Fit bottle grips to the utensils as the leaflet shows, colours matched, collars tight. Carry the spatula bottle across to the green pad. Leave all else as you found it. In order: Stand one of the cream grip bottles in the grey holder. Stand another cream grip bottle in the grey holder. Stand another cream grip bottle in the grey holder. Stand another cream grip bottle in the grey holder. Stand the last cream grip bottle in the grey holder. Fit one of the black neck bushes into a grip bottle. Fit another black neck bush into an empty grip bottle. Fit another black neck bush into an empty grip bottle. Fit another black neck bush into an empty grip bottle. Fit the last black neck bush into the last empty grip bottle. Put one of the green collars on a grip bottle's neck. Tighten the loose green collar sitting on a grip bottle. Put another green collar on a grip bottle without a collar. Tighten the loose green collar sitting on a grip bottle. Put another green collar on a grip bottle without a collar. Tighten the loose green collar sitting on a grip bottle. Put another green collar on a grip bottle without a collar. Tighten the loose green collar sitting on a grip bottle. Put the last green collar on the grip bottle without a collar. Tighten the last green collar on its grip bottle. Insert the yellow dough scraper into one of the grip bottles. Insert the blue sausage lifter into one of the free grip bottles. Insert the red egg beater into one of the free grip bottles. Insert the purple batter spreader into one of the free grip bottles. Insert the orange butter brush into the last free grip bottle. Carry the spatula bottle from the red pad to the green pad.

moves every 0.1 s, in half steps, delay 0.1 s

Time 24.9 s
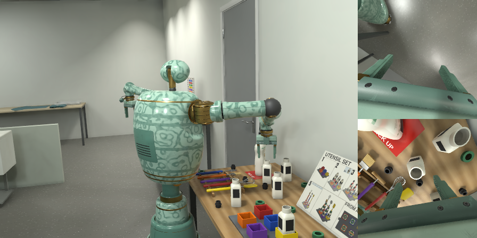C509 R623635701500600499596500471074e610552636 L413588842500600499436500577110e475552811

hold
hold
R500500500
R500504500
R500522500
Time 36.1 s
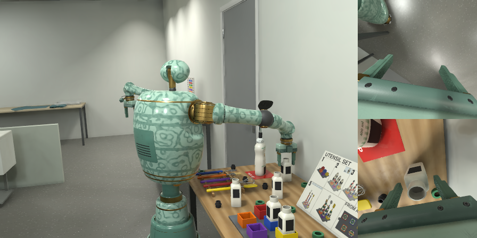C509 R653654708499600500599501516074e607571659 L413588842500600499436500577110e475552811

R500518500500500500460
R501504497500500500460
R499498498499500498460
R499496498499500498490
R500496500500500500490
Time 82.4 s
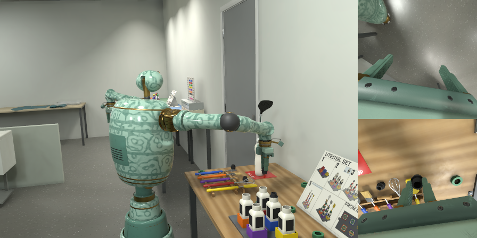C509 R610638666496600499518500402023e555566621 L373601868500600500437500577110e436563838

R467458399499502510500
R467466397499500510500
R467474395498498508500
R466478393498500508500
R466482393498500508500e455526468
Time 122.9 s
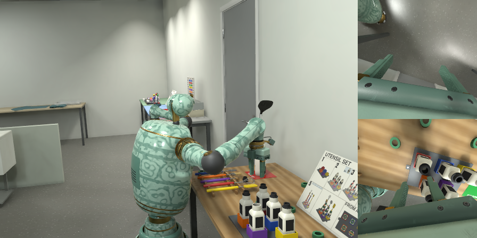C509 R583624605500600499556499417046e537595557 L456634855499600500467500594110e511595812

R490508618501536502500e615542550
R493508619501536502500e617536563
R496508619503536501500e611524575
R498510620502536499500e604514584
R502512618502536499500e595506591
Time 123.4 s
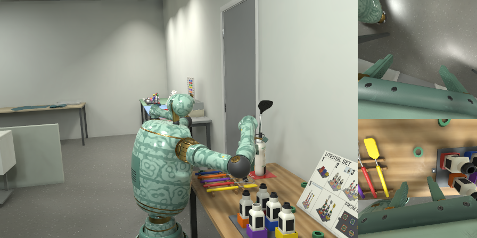C509 R580626635500600500527500404046e566602575 L456634855499600500467500594110e511595812

R505512616503536501500e582500598
R508514617503538501500e572496600
R511518618502538499500e562492603
R514522616502536499500e551494600
R518524614502536499500e542498600
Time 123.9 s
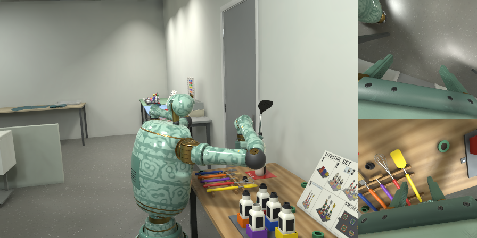C509 R582630666500600499494499400046e585601601 L456634855499600500467500594110e511595812

R520528613502536499500e534508602
R523532611502536499500e525512598
R524540608502536499500e517516596
R525550603503538498500e510526591
R526558596503536498500e502538586
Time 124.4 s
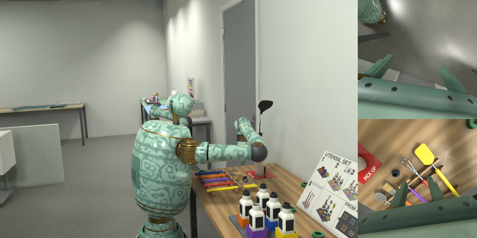C509 R588639694500600499462499408046e591603627 L456634855499600500467500594110e511595812

R525570582502536499500e497542573
R520576564502532499500e494540554
R514570541503526498500
R506556519503520498500
R503532505
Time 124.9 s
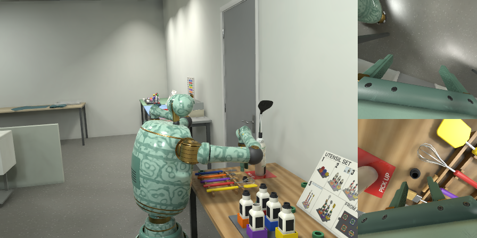C509 R593658711500600500436500423046e589614640 L456634855499600500467500594110e511595812

hold
hold
R499500498500500500500
hold
R500500500
R500506500
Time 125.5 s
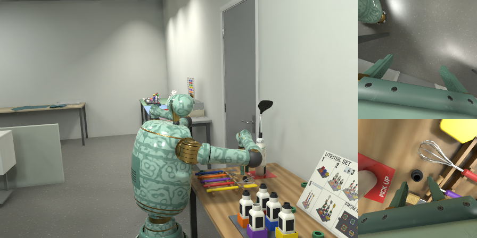C509 R593660711500600500435500424046e589615640 L456634855499600500467500594110e511595812

R502518499
R501530497
R501532497
R501528497e498506497
R502518499e501496497
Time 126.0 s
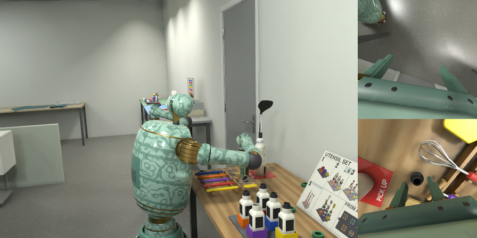C509 R593666711500600500435500424046e588618639 L456634855499600500467500594110e511595812

R500508500500502500460e502494499
R499500498500500500460
R499496498500500500460
R499496498500500500477
hold
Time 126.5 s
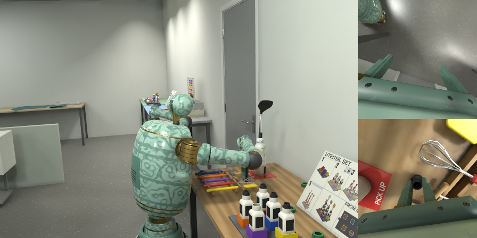C509 R593667711500600500435500424023e589617639 L456634855499600500467500594110e511595812

R500498500
hold
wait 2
R499474498
R498448497
R496426484500504500500
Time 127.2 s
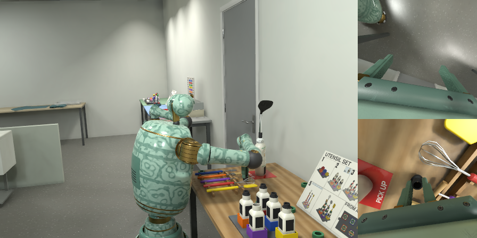C509 R593662711500600500435500424023e589614639 L456634855499600500467500594110e511595812

R492416465501508502500
R490414441502512503500
R488422424502514503500
R485434412502516503500
R485442403502518503500
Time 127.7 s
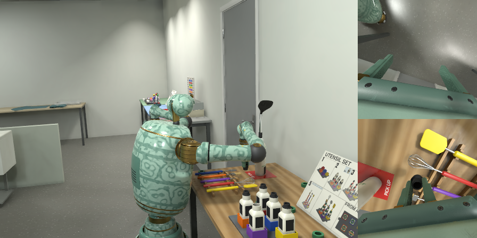C509 R591642696499600503427501431023e590604624 L456634855499600500467500594110e511595812

R484450397502516503500
R483458395502516503500
R483464392502516503500
R483468392500516504500
R483470392500516504500
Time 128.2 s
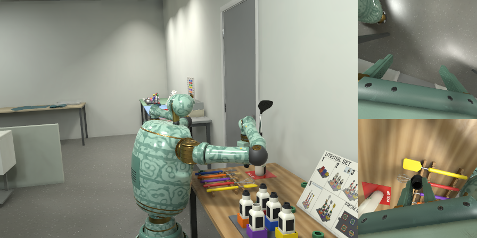C509 R587631668497600506418501443023e583600597 L456634855499600500467500594110e511595812

R483472392502516503500
R482476391502516503500
R483478388502518503500
R483480388502518503500
R483480388504516503500
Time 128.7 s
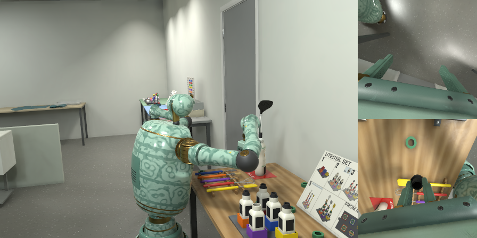C509 R583624637496599510410500457023e564598572 L456634855499600500467500594110e511595812

R483482388504516503500
R483484388501516502500
R483486388501516502500
R483486388503516501500
R483488388504516503500
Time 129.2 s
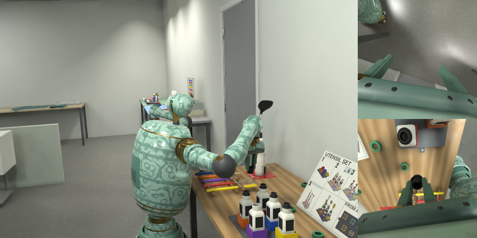C509 R579621612496599513405501469023e536597557 L456634855499600500467500594110e511595812

R483488388501518502500
R483490388501518502500
R484492385503516501500
R484496385503516501500e427486497
R484500385501516502500e438486500
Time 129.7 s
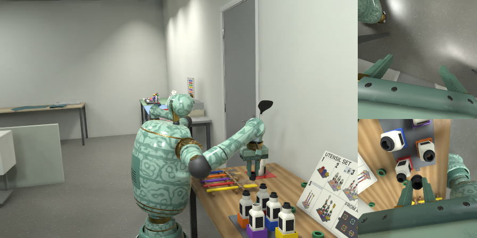C509 R575618583498598518401500484023e514594553 L456634855499600500467500594110e511595812

R483506388501516502500e446486502
R485512391503516501500
R486524405502516499500
R488532422500514500500
R493536447500510500500
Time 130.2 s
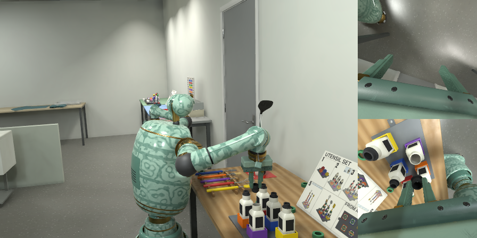C509 R572623558500598521400500498023e504592554 L456634855499600500467500594110e511595812

R496536468500506500500
R497524486
hold
hold
R500498500500502500500
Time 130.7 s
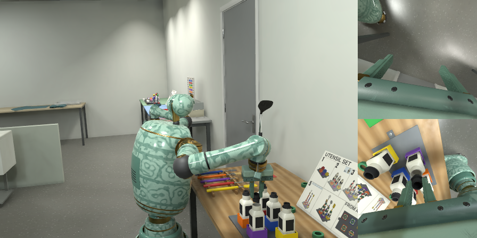C509 R571628553500598521400500500023e503594554 L456634855499600500467500594110e511595812

hold
hold
R500512496513500499500
R502522492525500500500
R502522492521500500500e508518498
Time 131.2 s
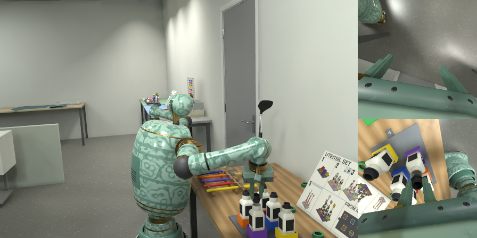C509 R572631552500595532400500501023e503595554 L456634855499600500467500594110e511595812

R500514496509500500500
R497504495
R498500492498500501500
R500500496487500501500
R501502502475500500500
